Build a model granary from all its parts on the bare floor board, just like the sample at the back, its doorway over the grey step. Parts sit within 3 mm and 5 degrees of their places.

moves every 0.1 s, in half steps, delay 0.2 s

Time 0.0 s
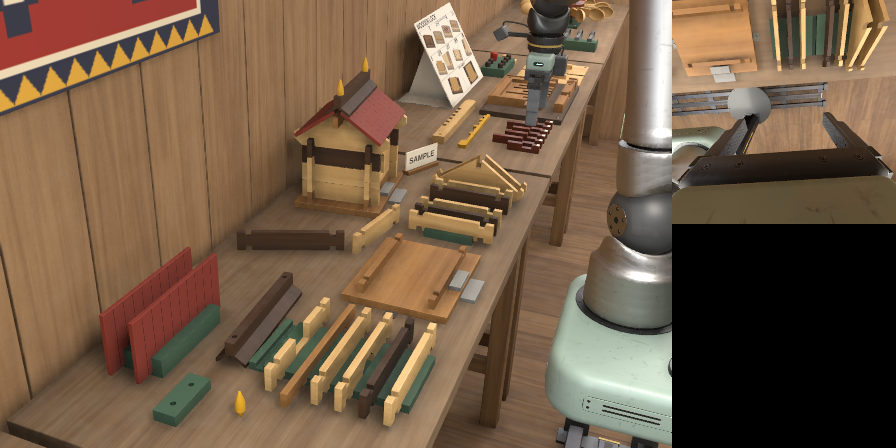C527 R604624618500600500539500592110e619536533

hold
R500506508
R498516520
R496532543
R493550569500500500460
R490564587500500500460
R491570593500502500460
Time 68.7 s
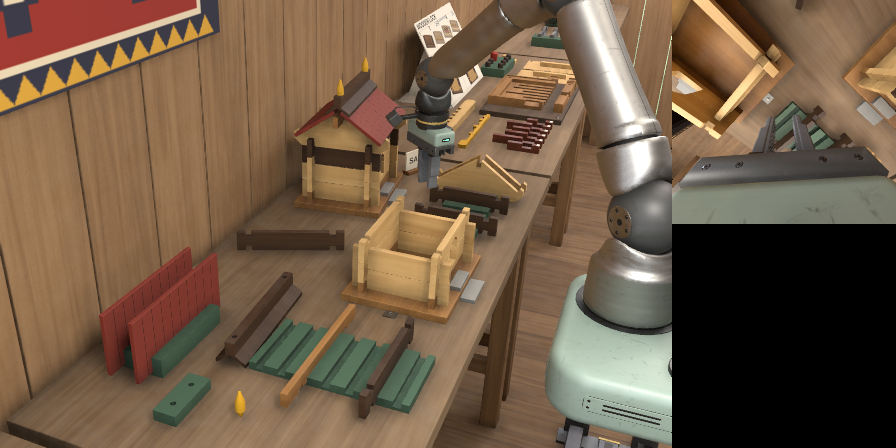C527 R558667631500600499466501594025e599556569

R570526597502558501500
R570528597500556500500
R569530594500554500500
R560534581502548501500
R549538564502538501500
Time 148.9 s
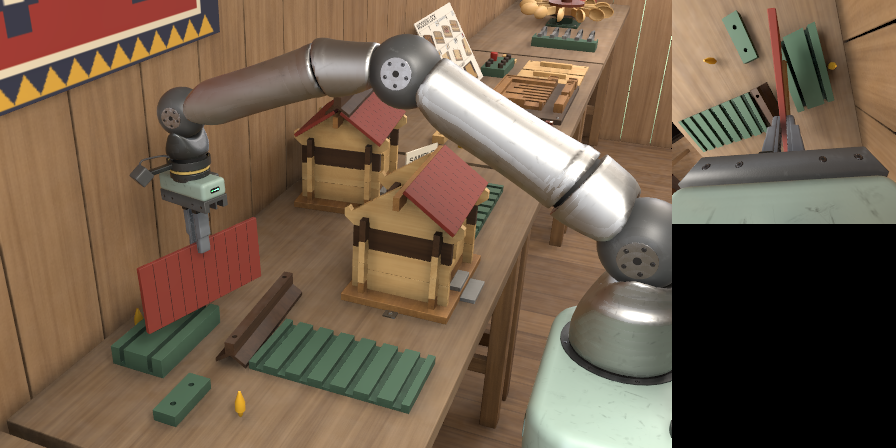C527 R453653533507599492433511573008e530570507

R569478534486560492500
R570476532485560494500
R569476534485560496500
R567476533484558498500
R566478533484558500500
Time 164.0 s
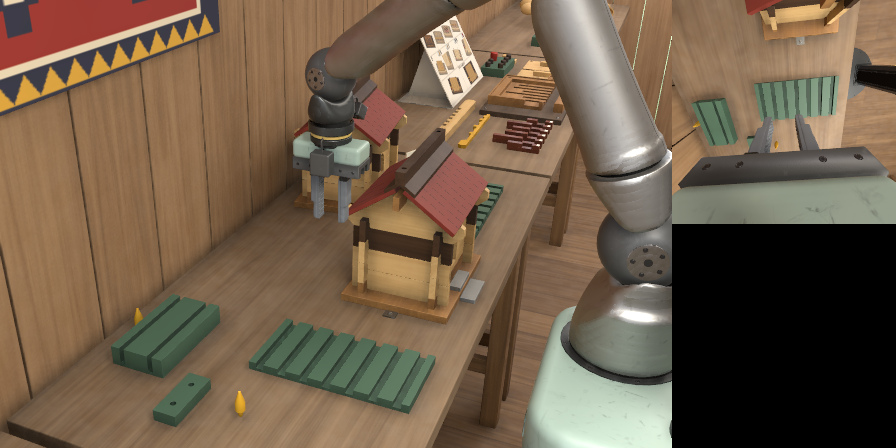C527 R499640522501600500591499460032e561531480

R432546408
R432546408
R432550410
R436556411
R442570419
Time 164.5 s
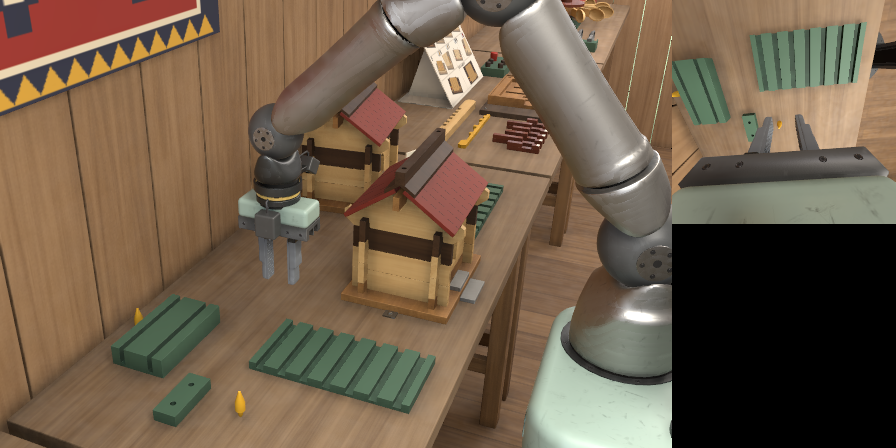C527 R482652499501600499591499460032e549537473

R450584434
R466590457
R484586477
R494564490501498502500
R499538498
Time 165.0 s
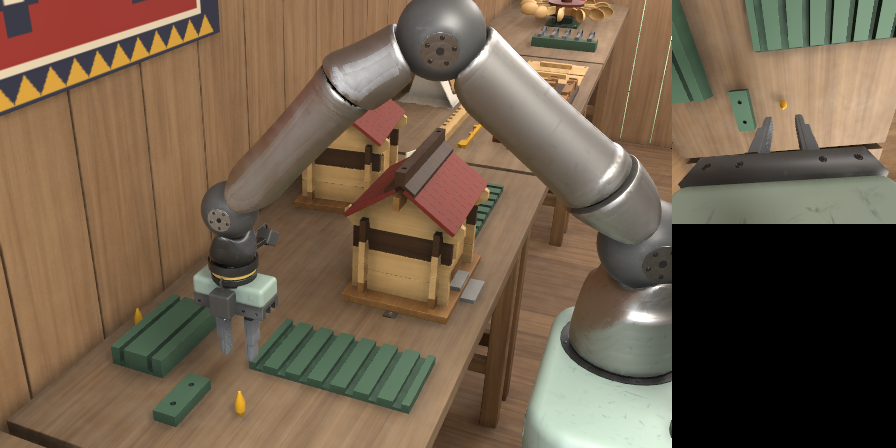C527 R469676481501600500591499460032e531553465

R500518500500500500500
R499510502
hold
hold
hold
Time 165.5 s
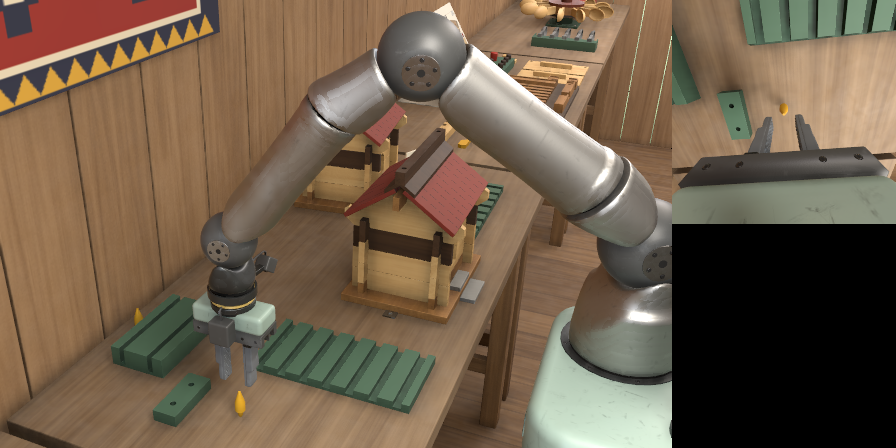C527 R469682481500600500592500460032e528557465

R499516502
R499534502
R499550502
R500556500
R500546500
R500528500
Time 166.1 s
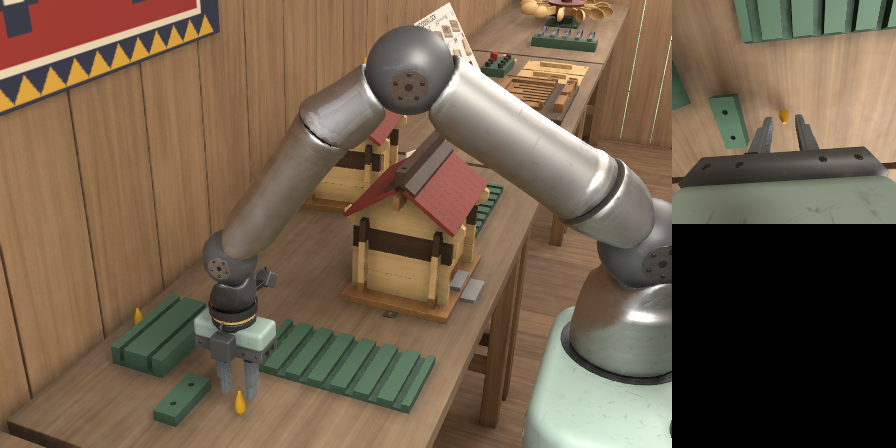C527 R469692481501600500592499460032e523563466

R500512500
hold
hold
R502498501500500500468
hold
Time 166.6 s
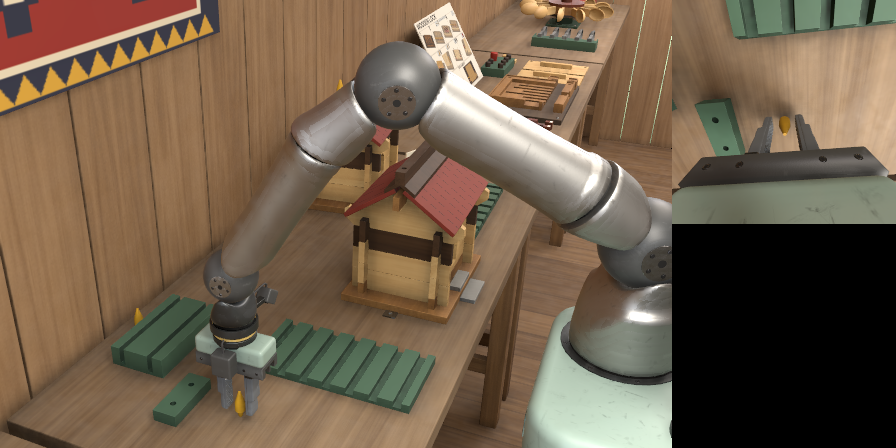C527 R469696481500600500592500460032e522565466

R500500500
hold
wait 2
R500484500
R503466503
R514440516
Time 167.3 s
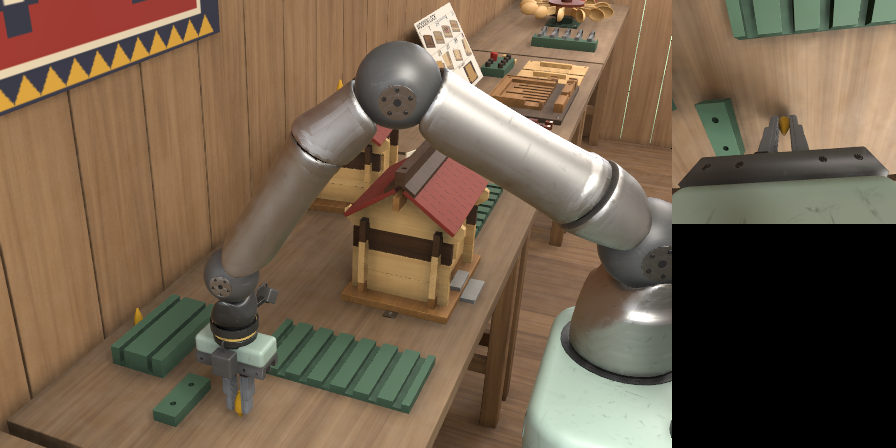C527 R469695481501600500592499460015e522565466

R526420532
R542414549
R551420562
R557426570
R562432574
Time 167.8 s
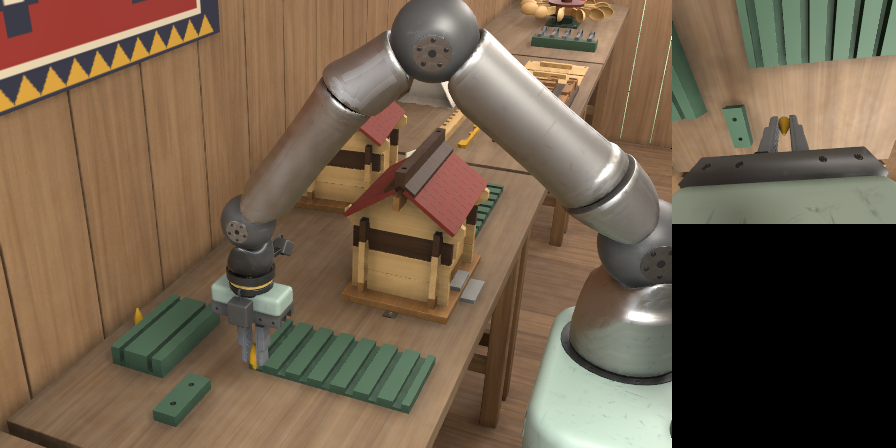C527 R477674491500600500592500460015e535549471

R564434576
R563436578
R564436576
R562436576
R564436576
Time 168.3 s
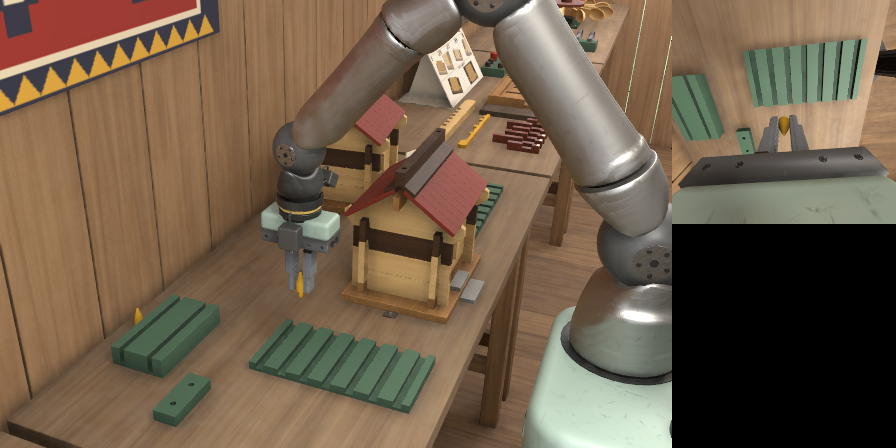C527 R495655512500600500592500460015e552536478

R564436576
R564436576
R562436576
R562436576
R562436576
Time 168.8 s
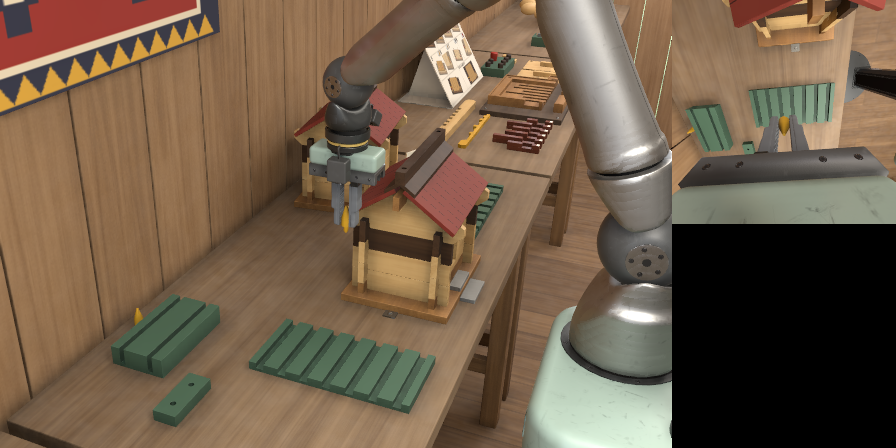C527 R512637533500600500592500460015e567529482

R564436576
R562440576
R558456568
R550474560
R534494541
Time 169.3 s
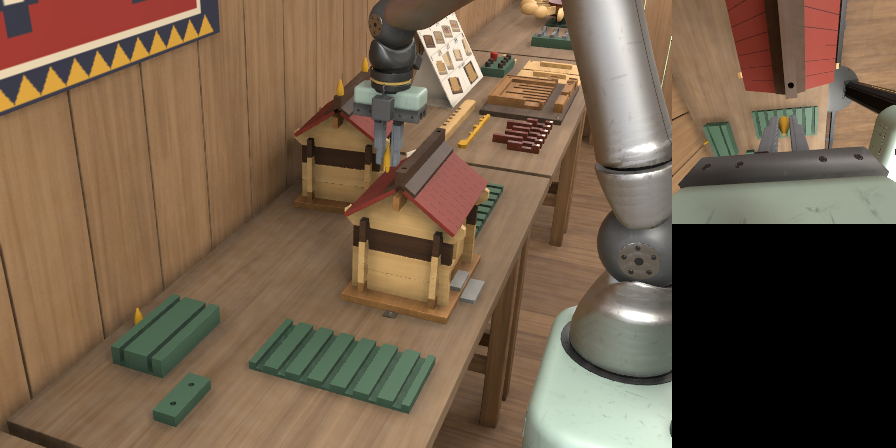C527 R529621554500600500592500460015e576526486

R515510519
R505514505
R501510502
R500504500
hold
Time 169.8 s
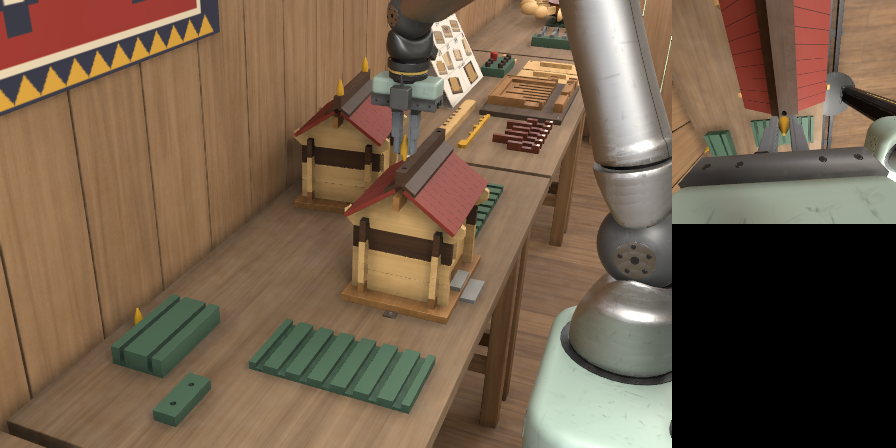C527 R534622560501600500592499460015e576527488

hold
hold
R500502500
R500506500
R500508500501500502500
R500510500
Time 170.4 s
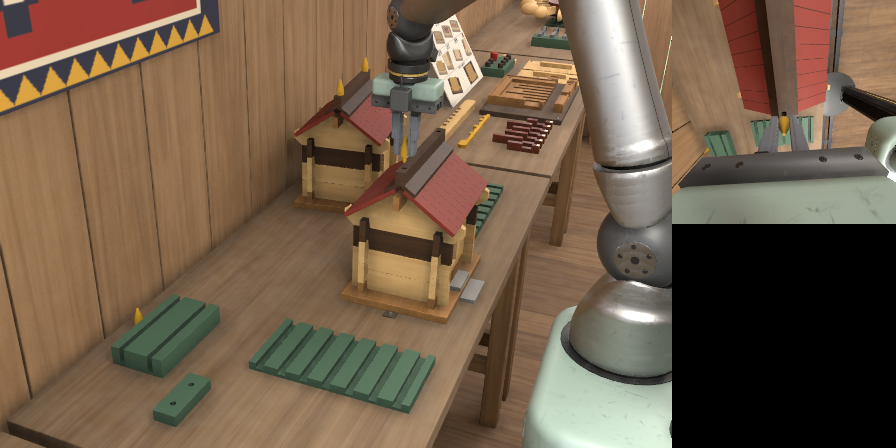C527 R534623560500600500592500460015e575527488

R500510500
R500510500
R500508500
R502508501
R500510500
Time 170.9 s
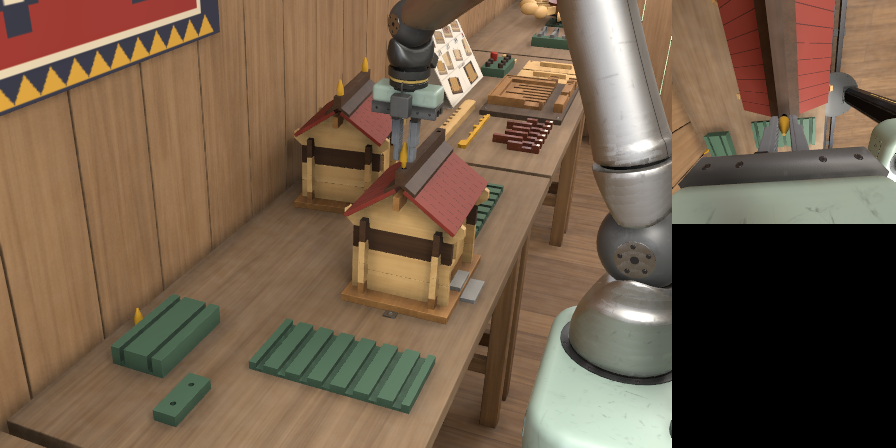C527 R534625560499600501592501460015e575527489

R500510500
R500508500
R500508500
R500508500
hold
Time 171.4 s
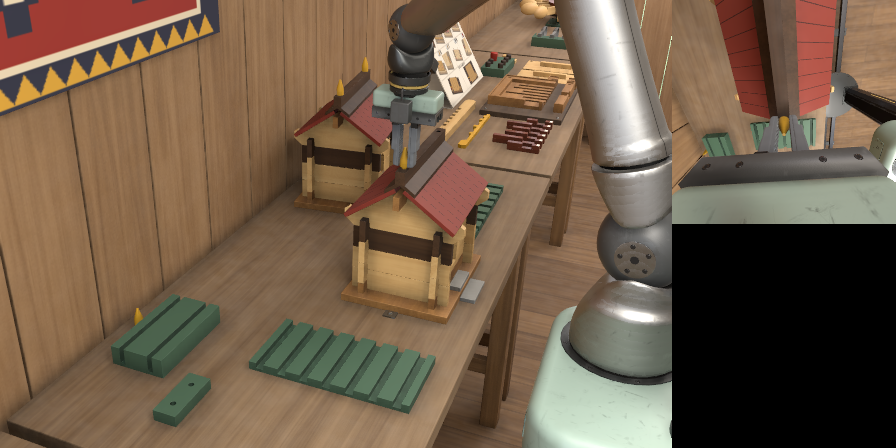C527 R534628560499600501592501460015e574528489

R500502500
hold
hold
R500500500500500500515
hold
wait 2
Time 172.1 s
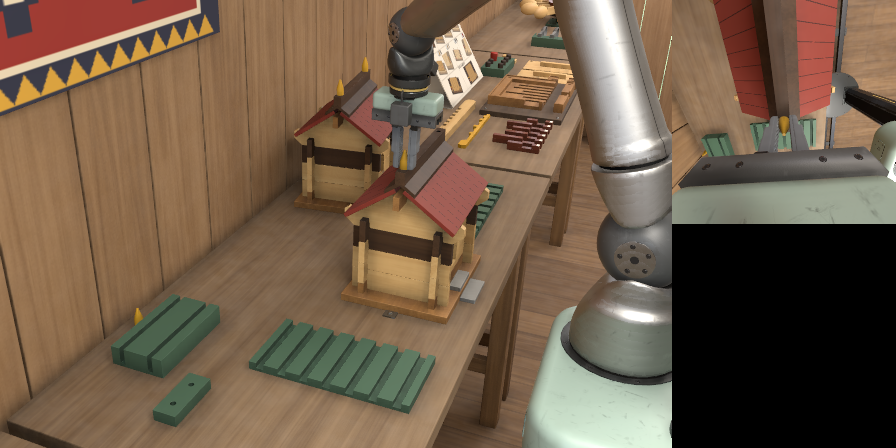C527 R534629560499600501592501460030e574528490

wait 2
R500484500
R498464499
R490436499500496500500
R476422495500490500500
R441454488501476504500
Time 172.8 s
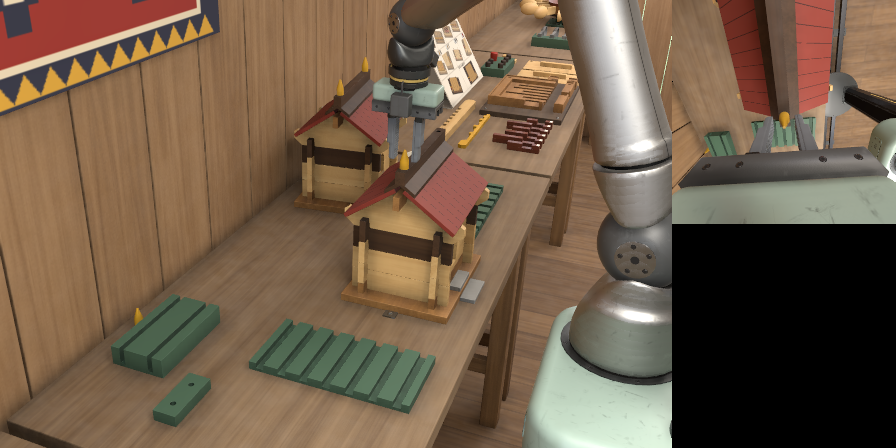C527 R533621560499600501592501461030e576527488

R404502479502462507500
R389540479505458505500
R396556479507458506500
R400564478506460508500
R400566480506460508500
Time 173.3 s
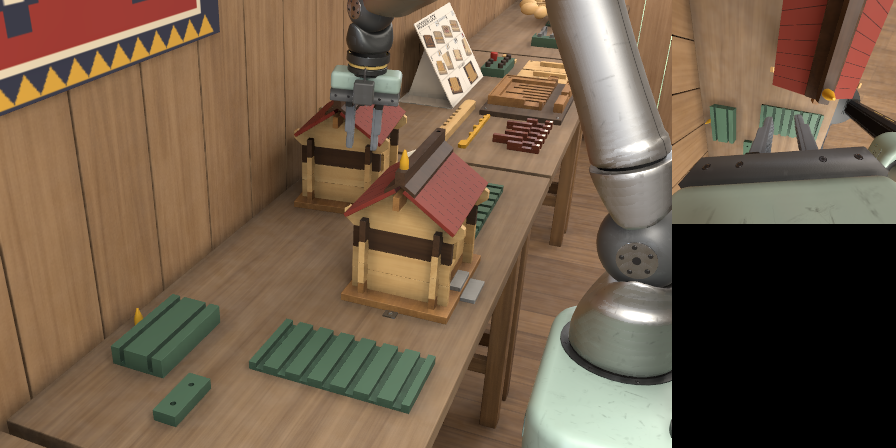C527 R510622555494600503600506493030e568530489

R398566480507460506500
R398566480509460507500
R400566480509460507500
R402566481509460507500
R400566480511460505500
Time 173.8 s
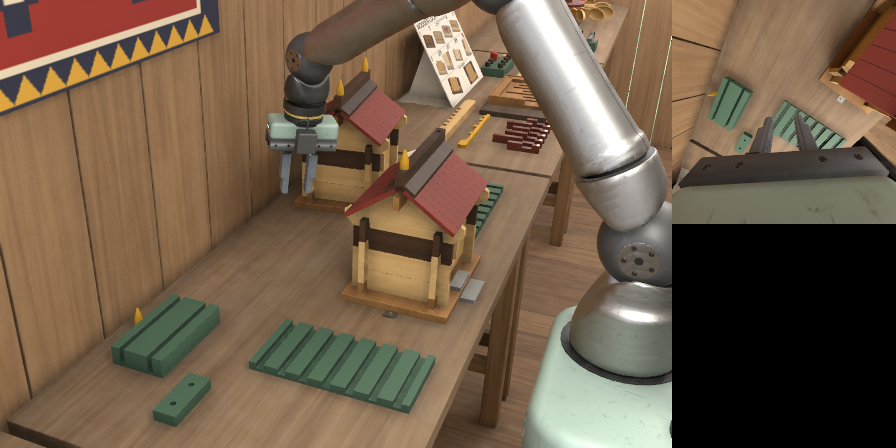C527 R482639549487599505594511531030e552540495

R400566480511462505500
R398566478511462505500
R400566480511460505500
R398566480511460505500
R400564480511462505500
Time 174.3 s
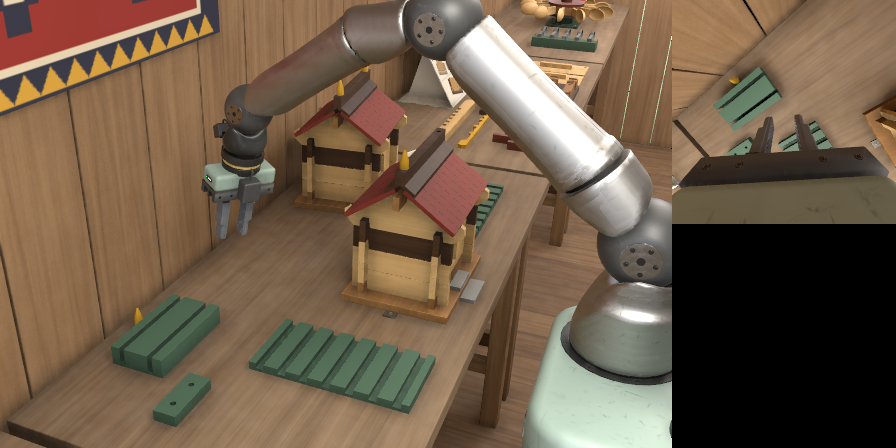C527 R454657543481598509576509565030e535557498

R400566480513462506500
R402566481513462504500
R414560482512466503500
R431552487512474503500
R454540493508482502500
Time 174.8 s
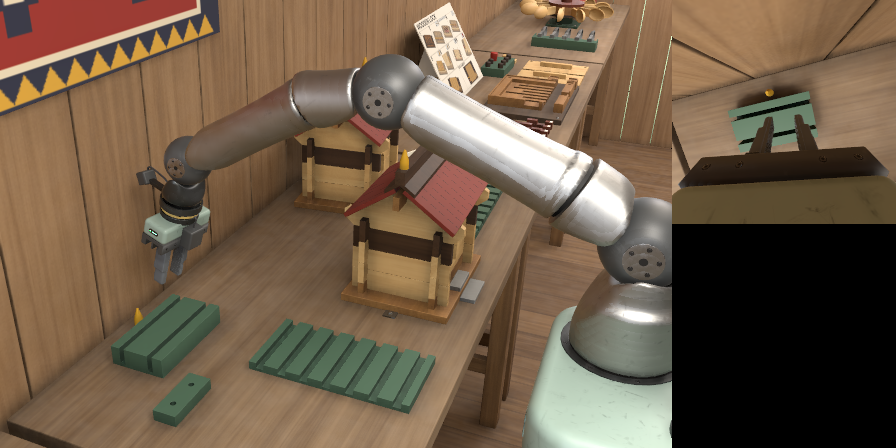C527 R428675537474596511548503588030e520582499

R474528495503490503500
R489516501501496502500
R496508501
hold
hold
